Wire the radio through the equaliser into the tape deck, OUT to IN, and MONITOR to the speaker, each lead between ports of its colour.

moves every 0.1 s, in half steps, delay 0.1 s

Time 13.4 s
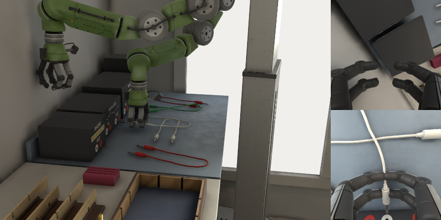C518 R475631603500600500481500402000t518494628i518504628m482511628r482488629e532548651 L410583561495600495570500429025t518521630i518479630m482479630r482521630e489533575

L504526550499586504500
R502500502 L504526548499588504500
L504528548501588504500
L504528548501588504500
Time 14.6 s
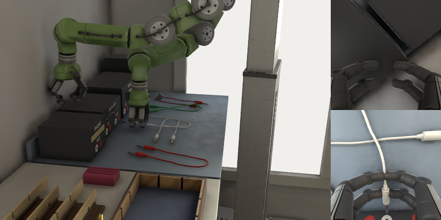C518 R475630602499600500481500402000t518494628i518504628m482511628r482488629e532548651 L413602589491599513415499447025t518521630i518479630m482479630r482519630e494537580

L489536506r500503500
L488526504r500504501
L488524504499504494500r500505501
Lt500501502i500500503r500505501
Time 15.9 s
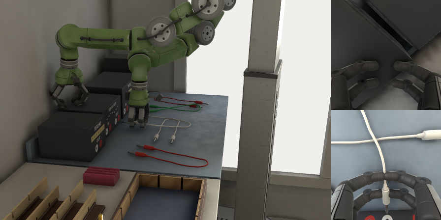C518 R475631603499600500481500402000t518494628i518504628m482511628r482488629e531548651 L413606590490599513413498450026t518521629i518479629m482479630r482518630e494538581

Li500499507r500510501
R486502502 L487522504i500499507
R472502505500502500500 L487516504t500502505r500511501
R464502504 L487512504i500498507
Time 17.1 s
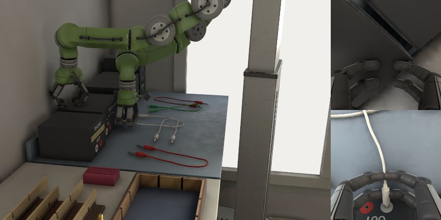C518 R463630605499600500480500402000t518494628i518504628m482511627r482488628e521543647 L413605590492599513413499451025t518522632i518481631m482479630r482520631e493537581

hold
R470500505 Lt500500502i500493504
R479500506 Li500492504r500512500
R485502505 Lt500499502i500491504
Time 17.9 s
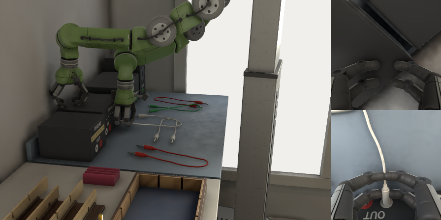C518 R462630605498600500480500402000t518494628i518504628m482511627r482488629e521543647 L413605590490599513413497451025t519522631i518481630m482479630r482520630e495538581

Li500490504
Rr500528479 Li500489505
Rt500515489i500476481m500475484r500526482 L487510504501502494500t499502502i500486505m500497500r500516500
R492504503t500505495i500489491m500486493r500515491 L487504504499500496500i500485505r500517500
R490504504t500491502i500509500m500503501r500499499 L487500504500500498500r500518500
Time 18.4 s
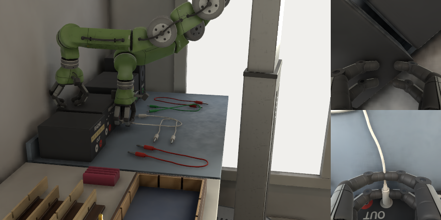C518 R462630605498600500480500402000t518494628i518503628m482511627r482488629e521543647 L413605590489599513413497451025t518522631i518480629m482479631r482520630e495538581

Rt500486502i500517502m500510503r500491502 Lt500502502i500484505
R490504504t500485503i500520503m500511503r500490502 Lt500502502
R492504503t500490502i500515502m500510503r500491502 Lt500502502i500485506r500514500
Rt500497501i500505501m500504501r500497501 Lt500502502
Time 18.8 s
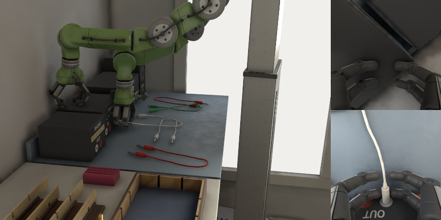C518 R461630605498600500480500402019t518481630i518517630m482518630r482482630e520543647 L413605590488599512413496451029t518523631i518477629m482476631r482524630e496539581

Lt500503502
R500492502i500498500m500499500r500501500 L484498503i500485506
R502476502 L484494503501502492500r500513500
R510464513500498500500 L484486503501504492500t501503501
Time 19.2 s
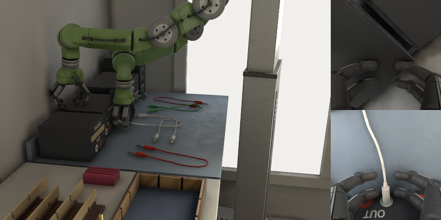C518 R461630605499600500480500402028t518478631i518522631m482522631r482478631e520543647 L413605590489599513413496451030t518523631i518477630m482476631r482525630e496539581

R520458535500492500500 L482478503i500487506
R537460567500484498500 L480474503t501501500r500512501
R557466598500476498500 L480476503t500498499i500493503
R568472615502472498500 Lt499495499i500499498m500503500r500500501
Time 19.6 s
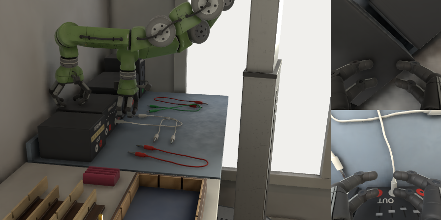C518 R465621612498600500486500401027t518478631i518521631m482521631r482479631e529547654 L414604590492599514413500451042t519526632i518468634m482476631r482525631e495538581

R568476616502472498500 Li500510496r500497499
R557480598502476498500 Li500511496r500496499
R540488570502484498500 Li500510497m500501500
R523494541502490498500 Li500506499
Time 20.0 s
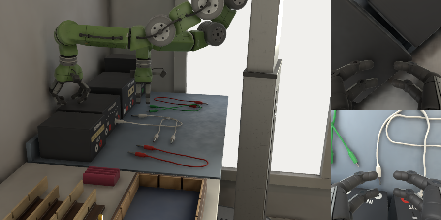C518 R479616634499600499505499400027t518478631i518521631m482521631r482479631e548551669 L413603590492599514413500450033t518521631i518472632m482479631r482518630e495537580

R509498519 Lt500501499i500504498m500504499r500500499
R501502508 Lt500497497i500508496m500509496r500496497
Lt501500500i500501500m500499500r500506501
L491494506497504496500r500509502
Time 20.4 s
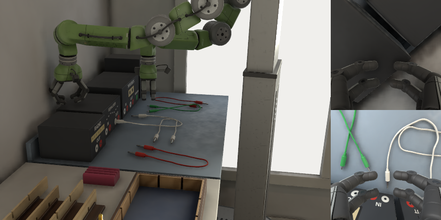C518 R482615639500600500509500400027t518478631i518521631m482521631r482479631e552551671 L413602590491599514413500450027t518521630i518478630m482481630r482515629e495537580

L491494506r500512503
Li500499501r500512502
Lr500511502
R500500502 Lt499500500r500511502
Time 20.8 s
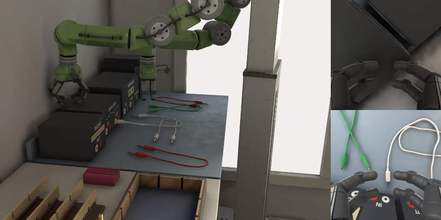C518 R482615639500600500509500400027t518478631i518521631m482521631r482479631e552551671 L413603590492599515413500451026t519521631i518479631m482479630r482518630e495537580

R502500502 Lr500511501
R502500502 Lr500511501
hold
R500500502
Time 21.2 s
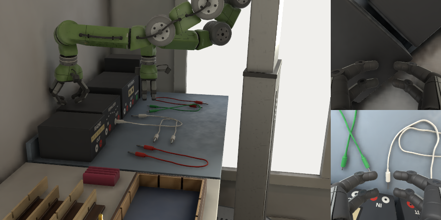C518 R482615639500600500509500400027t518478631i518521631m482521631r482479631e552551671 L413603590492599514413500451026t518521631i518479631m482479630r482520631e495537580

Lr500510500
hold
R498508500 Lr500510500
R498520500
R497542496e495494497 Lr500510501e482492501
R499564494
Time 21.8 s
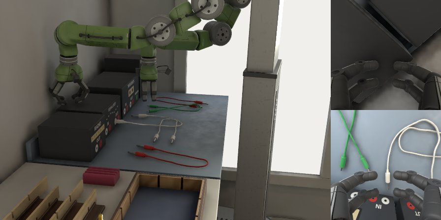C518 R482616639500600500509500400027t518478631i518521631m482521631r482479631e552551671 L413603590492599514413500451026t518521631i518479631m482479630r482521630e495537580

R499572494 Lr500510501
R500566498
R498550500
R498536502
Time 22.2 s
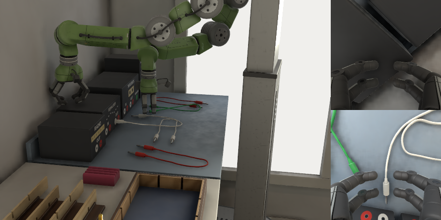C518 R482630638500600500509500400027t518478631i518521631m482521631r482479631e550551670 L413603590492599514413500451026t518521631i518479631m482479630r482521631e495537581

R498522502
R498510502t500501500
Rt500499500 Lr500509500
Rt500504500i500496500m500495500r500505500
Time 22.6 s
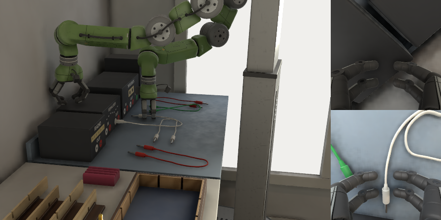C518 R482634638500600500509500400026t518479630i518521630m482521630r482479630e549552669 L413603590492599514413500451026t518521631i518479631m482479630r482522631e495537581

hold
Rt500504501i500496501
Rt500503501i500496501m500496501r500504501
Ri500496501m500496501r500504501
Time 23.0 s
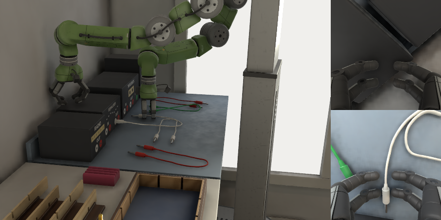C518 R482634638499600500509500400019t518482630i518517630m482517630r482483630e549552669 L413603590492599514413500451026t518521631i518479631m482479630r482521631e495537581

Rt500503501i500496501m500496501r500504501
Rt500503500i500496500m500495500r500505500
Rt500504500i500495500m500500501r500500501
Rt500504500i500495500m500501500r500499500 Lr500508500
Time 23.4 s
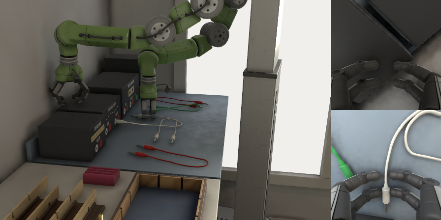C518 R482634637499600500509500400012t518485630i518513630m482513631r482486631e549552669 L413603590492599514413500451026t518521631i518479631m482479630r482521631e495537581

Ri500496501
Rt500503500i500496500
Rt500503501i500496501
Rt500503501i500496501
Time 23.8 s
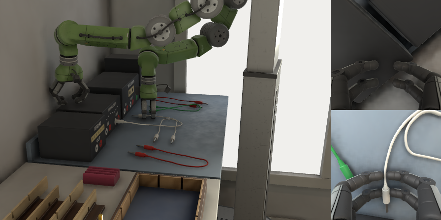C518 R482634637499600500509500400003t518489630i518508630m482514630r482486630e549552669 L413603590492599514413500451026t518521631i518479631m482479630r482521630e495537581

Rt500503501i500496501 Lr500509501
Rt500504500i500495500
hold
Rt500503498i500493496m500493497r500507497
Rt500511492i500481487m500481489r500519489
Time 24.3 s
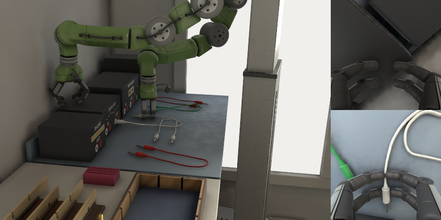C518 R482634637500600500509500400000t518492631i518507631m482514631r482485631e549552669 L413603590492599514413500451026t518521631i518479631m482479630r482521631e495537581

Rt500518485i500472476m500472479r500528479 Lr500508501
Rt500519485i500471475m500472478r500528478
R501492504
R500470502t500517488i500474478m500473480r500528480
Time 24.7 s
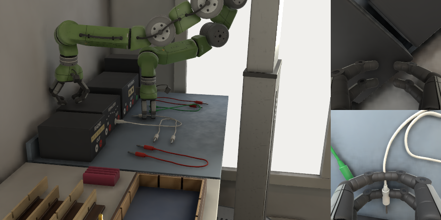C518 R482635638500600500509500400000t518495628i518503628m482511628r482488628e549552669 L413603590492599514413500451026t518521631i518479631m482479630r482522631e495537581

R498454500
R498448500
R500462502t500517487
R498482502
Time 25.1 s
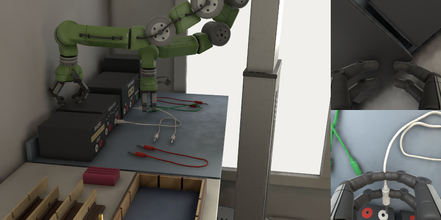C518 R482625638499600500509500400000t518495628i518504629m482511628r482488628e551551670 L413603590492599514413500451026t518521631i518479631m482479630r482521631e495537580

Ri500473477 Lr500507500
hold
hold
R500504498500506500500 L486488512498502498500
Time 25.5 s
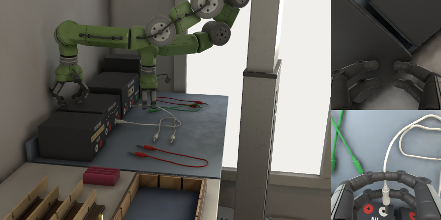C518 R482624638500600500509500400000t518495628i518504629m482511628r482488628e551551670 L413603590492599514413500451026t518521631i518479631m482479630r482521631e495537581

R501508494500514500500 L488486528498500498500
R502516486500526500500 L494482564498496498500
R503524481500538500500 L500478599495490497500
R495526485500534500500 L505476627495488497500
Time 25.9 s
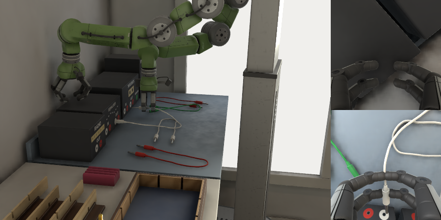C518 R483626635500600501495501400000t518495628i518504629m482511628r482488628e550551670 L414601598491599514416500446026t518521631i518479631m482479630r482523631e496538582

R485524496498520500500 L507476639497488496500r500504500
R484516501 L509478642497486496500r500503500
L509480642497486496500r500501500
R496500503500500500500 L510484636499488496500
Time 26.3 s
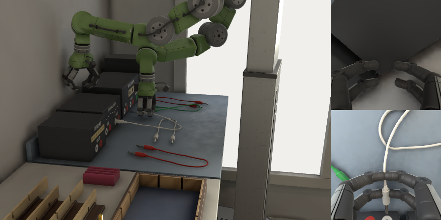C518 R481631633500600500482500402000t518495628i518504629m482511628r482488628e548552668 L418598626489599512424499435026t518521631i518479631m482479630r482525631e497538590

Re500502500 L511488626500488498500r500499500e473478555
R500500502 L508502596500492498500
L503520556500496498500r500498499
L500532524r500498499
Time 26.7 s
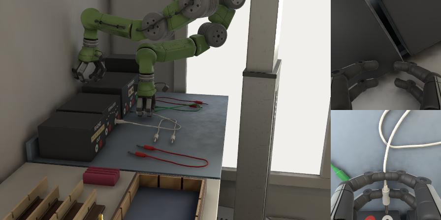C518 R480631634500600500482500402000t518495628i518504629m482511628r482488628e547552668 L421598648488599511430499429026t518521631i518479631m482479630r482524631e494536600

L499534506r500497499
L498524498
L498524498t500499500i500502500m500503499r500498499
Lt500497500i500507499m500507497r500494498
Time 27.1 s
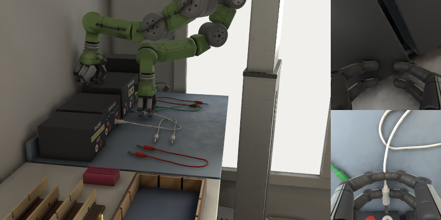C518 R481630634499600500482500402000t518495628i518504629m482511628r482488628e547552668 L421601649487599511430499428026t518521629i518479628m482479630r482522630e493536601

Lt500494499i500511497m500511495r500490496
Lt500493499i500511498m500510496r500490496
Li500507499m500505498r500494498
Lt500497502i500500502m500499502r500500501
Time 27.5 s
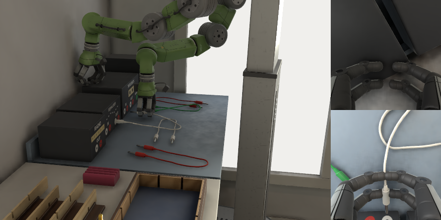C518 R481631634500600500482500402000t518495628i518504629m482511628r482488628e547552668 L420601649487599510430498428014t518518627i518488626m482489626r482513626e493536601

Lt500500503i500496503m500495503r500503503
Lt500501503i500495503m500494503r500505503
R498500500 Lt500502503i500494504m500495502r500505502
Li500493504m500496501r500505501
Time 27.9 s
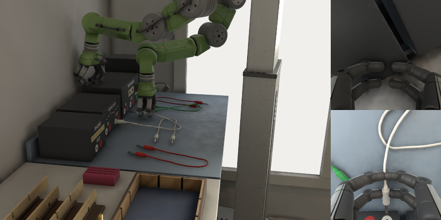C518 R481631633500600500482500402000t518495628i518504629m482511628r482488628e547552668 L420601649487599510430498429012t518517627i518489626m482485629r482514628e493536601

Lt500502503i500492504m500497501r500505501
Lt500502504m500497501
R492500503 Lt500502504
R479498506500502500500
R469498507 Lt500502504i500492504r500505501
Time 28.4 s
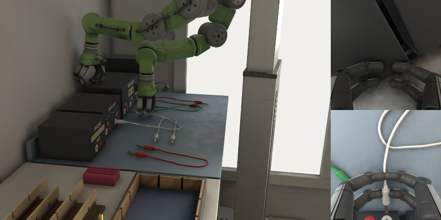C518 R480631633500600500482500402000t518495628i518504629m482511628r482488628e547552668 L420601649487599511430499428014t518518626i518488626m482481630r482515629e493536601

R469498507 Lm500499500
R473500507500500502500
R471500507
R467500508
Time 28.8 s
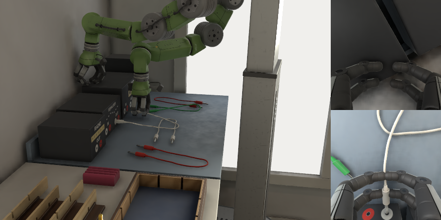C518 R474630635499600500481500402000t518495628i518504629m482511628r482488628e543551666 L420601649487599511430499428016t518518627i518487626m482480630r482515629e493536602

R463498508
R457496509
R457496509 Li500494504
R451494510 Lr500504501
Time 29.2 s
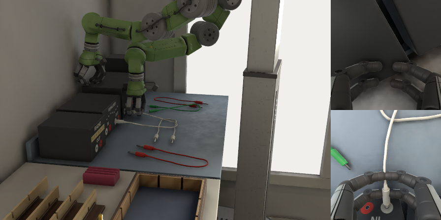C518 R470631636500600500481500402000t518495628i518504629m482511628r482489628e538550665 L421601649488599511430499429017t518519627i518485626m482480630r482516629e493536602

hold
R477498506
R484498503m500472480
R490500502
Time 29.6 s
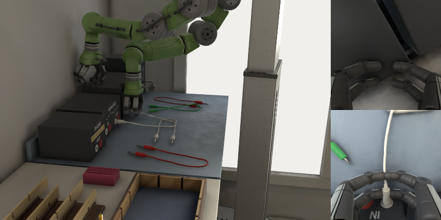C518 R467630636499600501481500402000t518495628i518504629m482511628r482489628e536550664 L421601649488599511430499429019t518519628i518484627m482480630r482518630e492536602

R496500501
R500500500
R500502500
hold
